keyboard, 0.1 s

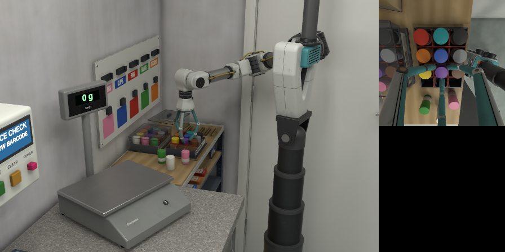R -16 807 2006, 0 100 0, 68 0 -73, 36, tips 0 -25 199, 19 11 199, -22 13 199. Base. Camera 878, 0 35 94, 100 0 0

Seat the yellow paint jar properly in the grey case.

> a2 r8 w1 q2 z9 index 2 1 0 middle -1 1 0
